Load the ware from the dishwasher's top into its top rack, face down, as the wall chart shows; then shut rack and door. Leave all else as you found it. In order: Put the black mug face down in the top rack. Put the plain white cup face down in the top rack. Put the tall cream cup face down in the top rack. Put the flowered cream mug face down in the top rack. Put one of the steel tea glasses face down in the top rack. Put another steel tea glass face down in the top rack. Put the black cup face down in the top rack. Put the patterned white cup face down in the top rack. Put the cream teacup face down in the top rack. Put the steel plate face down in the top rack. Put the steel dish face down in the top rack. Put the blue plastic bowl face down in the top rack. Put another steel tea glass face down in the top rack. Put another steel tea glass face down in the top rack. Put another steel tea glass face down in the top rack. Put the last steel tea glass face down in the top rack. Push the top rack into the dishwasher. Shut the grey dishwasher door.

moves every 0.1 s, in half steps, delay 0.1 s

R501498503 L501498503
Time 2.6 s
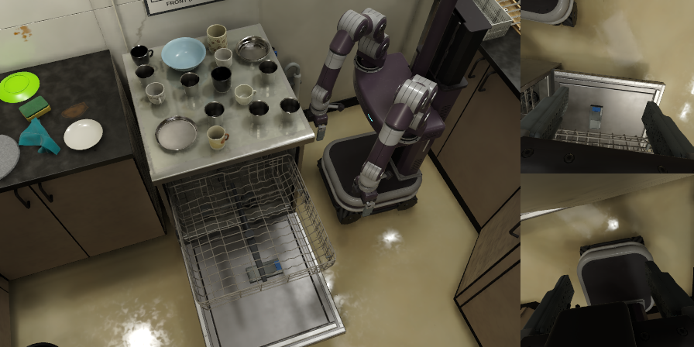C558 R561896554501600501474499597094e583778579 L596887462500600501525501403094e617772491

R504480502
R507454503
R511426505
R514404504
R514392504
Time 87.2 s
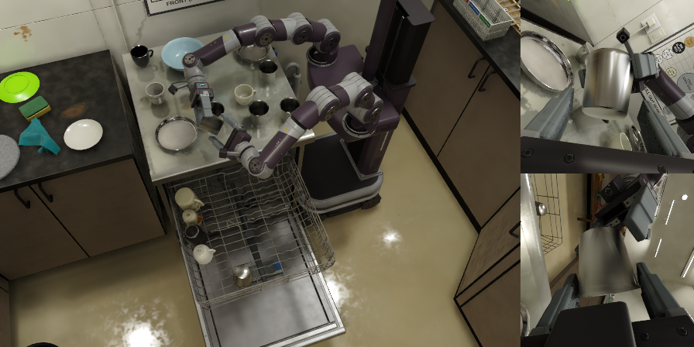C558 R455811496523523405533407485074e503787583 L464812497437509577549428549082e550776488

L492500514
hold
hold
L502498501500498500460
L501498503500498500460
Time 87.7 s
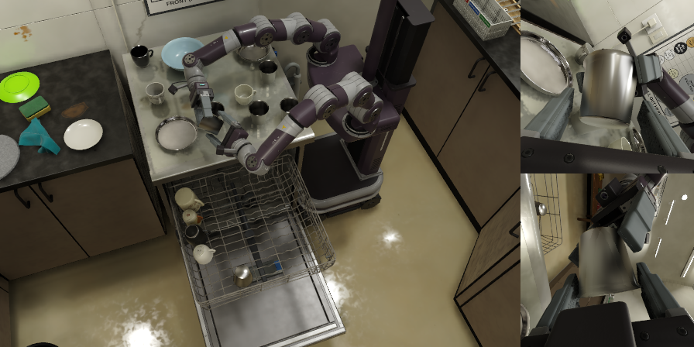C558 R455811496523523405533407485074e503787583 L462813499437509577549428549082e548776490

L501496503499500502460
L501496503499500502490
L502496501500500500490
L504496502500500500490
hold
hold
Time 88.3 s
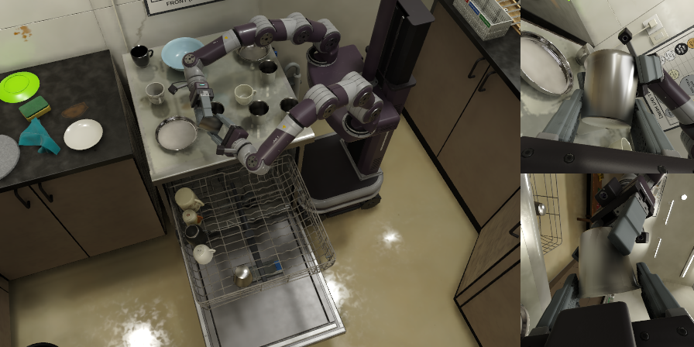C558 R455810496523523405533407485074e503787583 L462813499436510576548427549059e549776490

L501496503
hold
hold
R504500502500500500520
hold
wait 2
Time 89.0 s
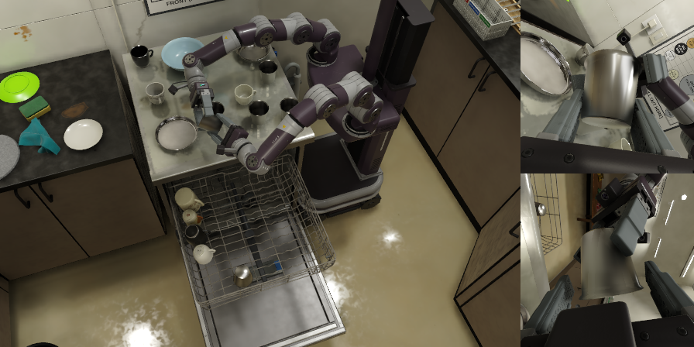C558 R455811496523523405533407485094e503787583 L462812499436509576548428549059e549776490

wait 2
R502496505
R496492523
R491488545501502503500
R485484569503502504500
R481480585506504506497 L503498499
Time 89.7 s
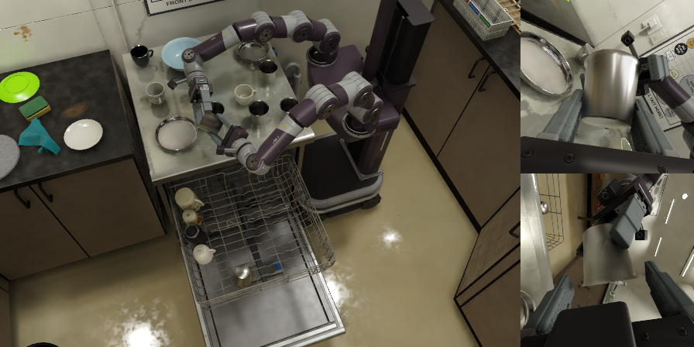C558 R454809502522524405534407485094e503785585 L462812499436509576548428549059e549776490

R472484597512510511500 L506504481
R465492602518514517500 L511510458
R458498602522516519500 L518520434501494489500
R452504599522516519500 L521526420503488479500
R447508601522518519500 L521534420502482471500
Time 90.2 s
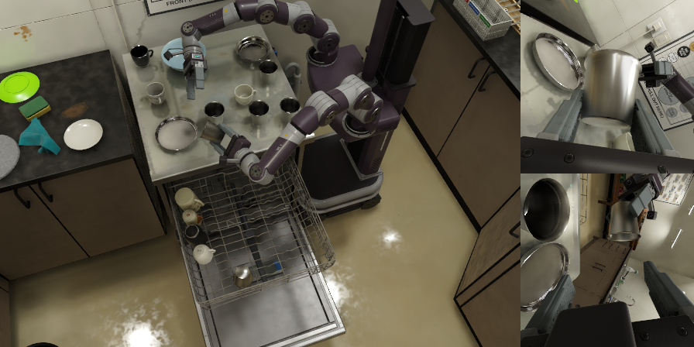C558 R444807528507538408543415468091e505774598 L464816488435512575543425550059e549778485

R444512602523518520500 L521540432502480467500
R442516601525518521500 L523540446502480467500
R441516600524520522500 L523542458503482465500
R439518599524520522500 L525544471503482465500
R439520599524520522500 L526546478503482465500
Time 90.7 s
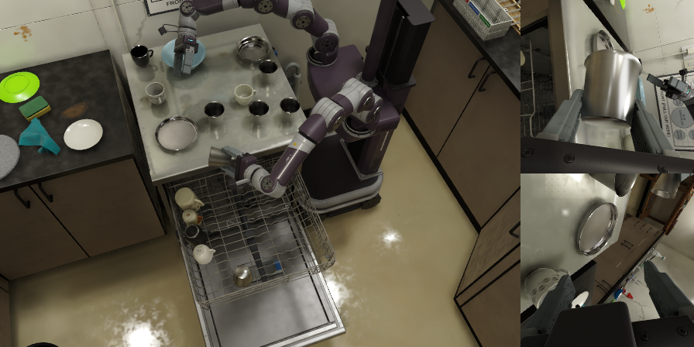C558 R428811554484555418550433445091e506771608 L470827472430530564510415551059e553779479

R437520598524520522500 L528546486503484465500
R439520594525522521500 L529548493503484465500
R437520593526522523500 L530550498504484463500
R439518590526522523500 L530548503506486464500
R443518587524522522500 L533550507505486466500
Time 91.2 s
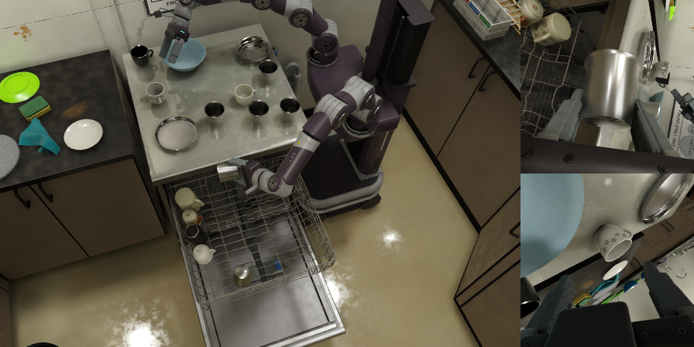C558 R411817578458565436549457424091e504772615 L478841470433550556475415546059e556776480

R444518586524522522500 L534552512506486464500
R448516579524520522500 L536552517506486464500
R452514572526520523500 L535552519506486464500
R458510564524522522500 L536552522506488464500
R467508552522520521500 L539552524506488464500
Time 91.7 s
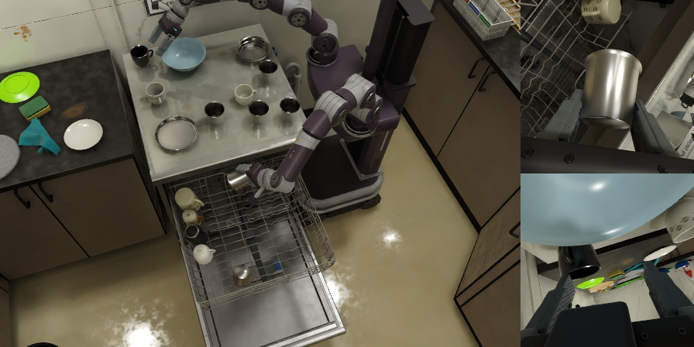C558 R397822599436566461540485410091e503775618 L486855474445566551443426534059e556775482

R479502534520516518500 L540552527506488464500
R490500518514512512500 L538552530509488464500
R496498507507508508500 L539554533509488464500
R499498502 L539554533508490465500
L539554537510490465500
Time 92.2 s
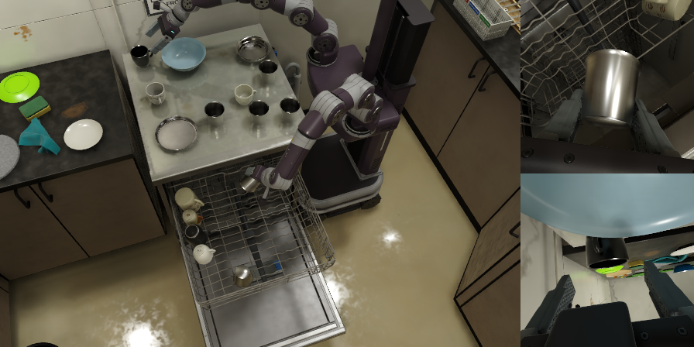C558 R392823605425561476531500405091e504774617 L496871482464577552418447521059e553776484

L536552538510488465500
L536552538510488465500
L537552541510490465500
L534552542510490465500
L532552545510490465500
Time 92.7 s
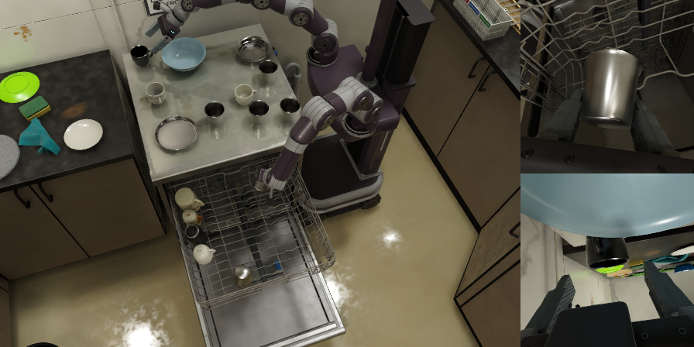C558 R392823605425561476530500405091e504774617 L506885492484580558403476508059e547783484

L530550546509490466500
L526550548511490467500
L520550550511490467500
L514548549511490467500
L507542538508492477500
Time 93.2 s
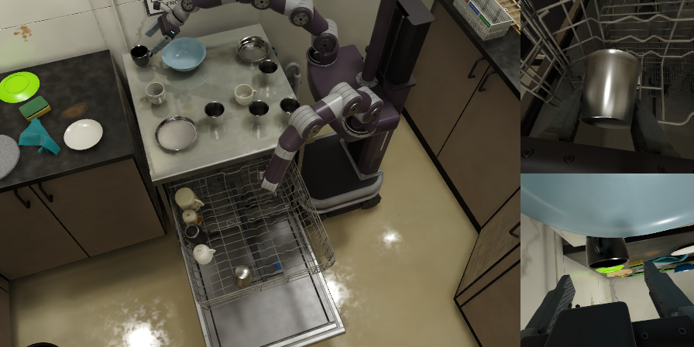C558 R392823605425561476530500405091e504774617 L512900505504575566400508497059e539795485

L503534524504496489500
L500518512502498496500
hold
hold
L503498499500500500500
hold
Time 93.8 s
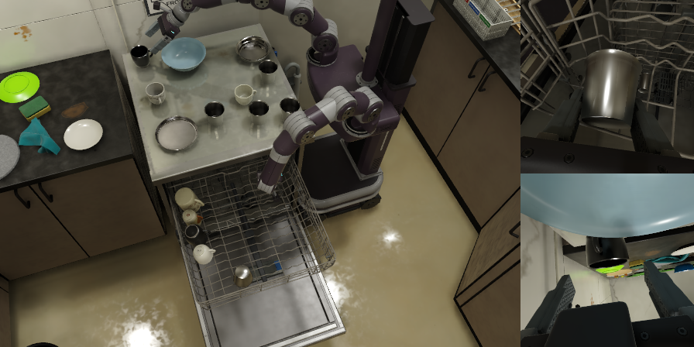C558 R392823605425561476531500405091e504774617 L512906510509573568401516495059e534803486

hold
R503498499 L500498500
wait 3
R487510495 L503516499499498497500
R471524491 L504532500496496495500
R461534488 L501538503
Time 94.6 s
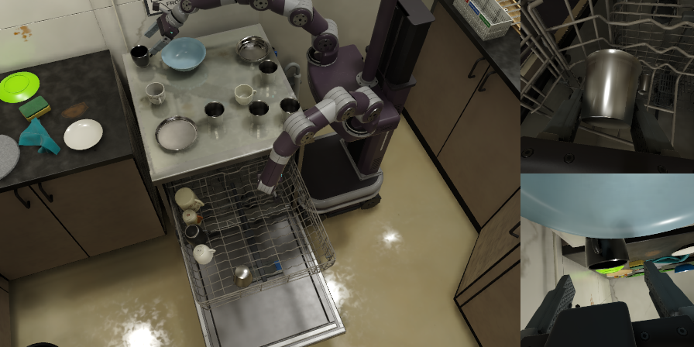C558 R390825604425561476531500405091e503775617 L512909510509573568402518494059e534804486

R460530490500498500500 L496530503
R466524491 L499524502500500500500
R473520492 L499518502
R479514493 L499510502
R482512495 L500502500
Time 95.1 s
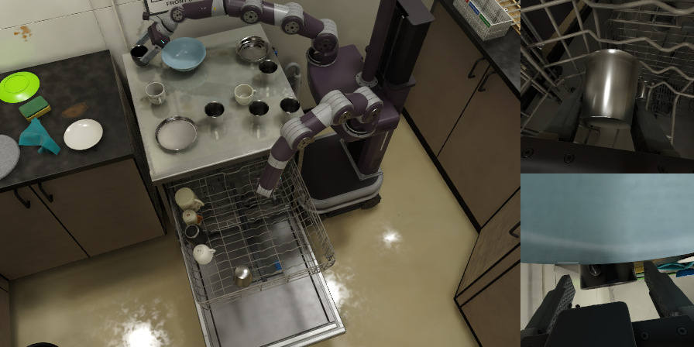C558 R381832601426562475532500405091e494789616 L511916510509573567402519493059e532811486

R490506497
hold
hold
R504498500500500500460 L503500499500500500517
R503498499500500500460
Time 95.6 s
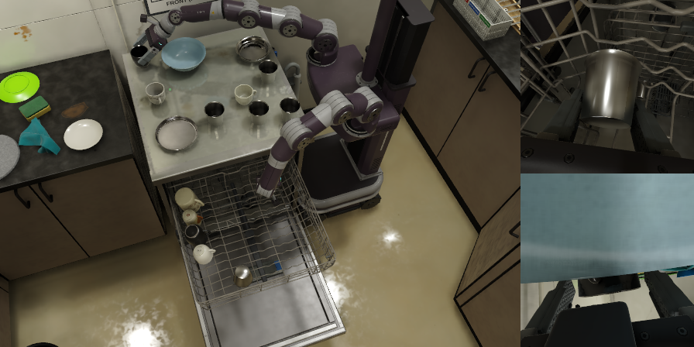C558 R379834601425562475531500405091e491794615 L511916510509573568402518493059e532812486

R503498499500500500460
L502498501
R504498502500500500460
R504498502499500502490
R504498500499500502490
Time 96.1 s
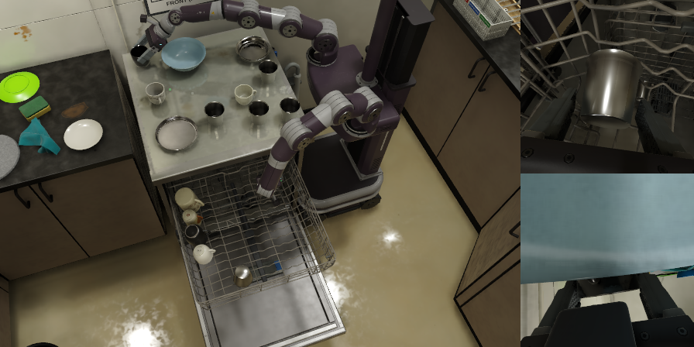C558 R379834601425562475532500405070e491795615 L512916510509573568402518493076e532812486

R503498499500500500490
L501496498
L499484486
R503494499 L496468470
R504476500 L494454458
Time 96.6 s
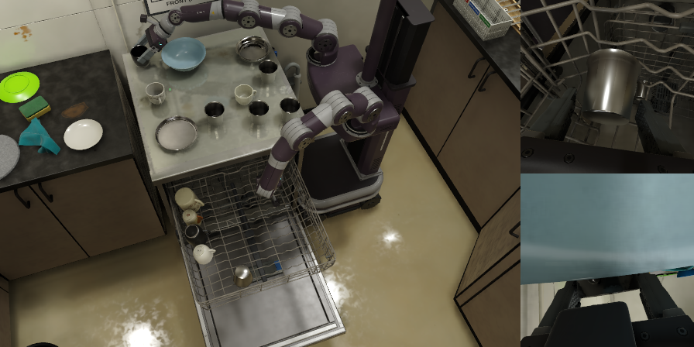C558 R379834601425562475531500405070e491795615 L511914508509573567402518493076e533811485

R504454500499500502500 L492442448500500500460
R504428493493500505500 L492430441502500505460
R504414484484500509500 L488420434502500513467
R507404467474500513500 L487414436504500518500
R511402451468502517500 L485408439505500521500
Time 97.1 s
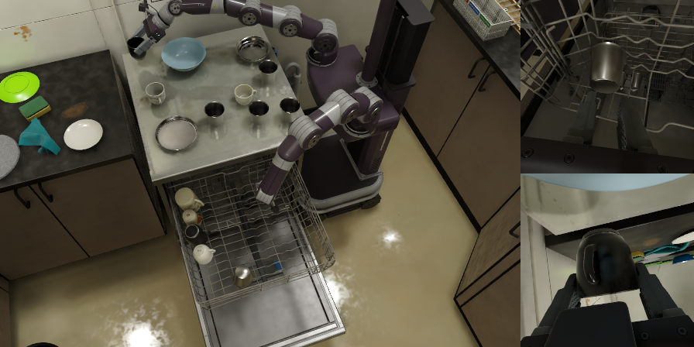C558 R379818598423556470531493405070e492791615 L509897493504573568401512493028e538801479

R517406436466502516500 L484404446506500522500
R521414429465502513500 L486400451507498524500
R524420422466504511500 L484394459509498530500
R531430419467504510500 L483394468508498532500
R537436415467504507500 L483392477510498533500
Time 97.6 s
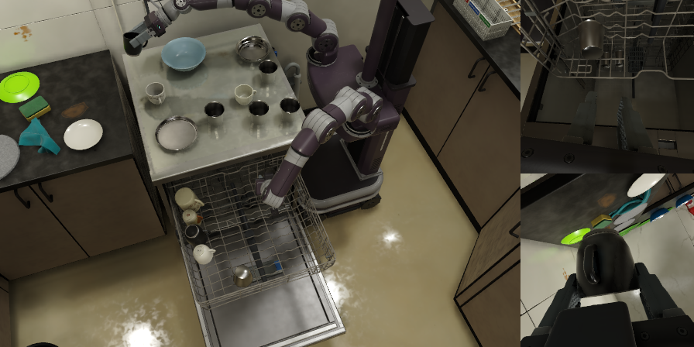C558 R383796580416535459531468410070e500778611 L504870479486569572401489491028e548787475

R542444416468506505500 L481392485510498535500
R545452413469508503500 L478392495511496538500
R552462414469506499500 L476398503511496538500
R559470414469506494500 L474400511510496540500
R561476417470508493500 L473406517510496540500
